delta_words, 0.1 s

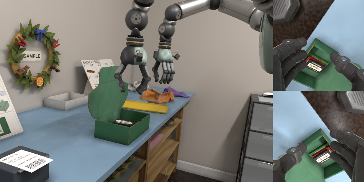R 131 150 1173, -2 100 -3, 57 -1 -82, 40, tips 0 -30 145, 23 28 146, 0 28 147, -23 28 147. L -5 149 849, 0 100 2, -99 1 -14, 40, tips 0 29 145, 23 -28 146, 0 -28 146, -23 -28 147. Base. Camera 391, 2 18 98, 100 -8 0

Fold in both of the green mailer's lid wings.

R left 41 up 7 away 21 tipnear 4 ccw 7 tipleft 5 close 4t500503500i500500500m500498500r500498500 L left 44 up 8 away 19 tipaway 6 cw 9 close 3t500499500i500500500m500500500r500501500 B500500500
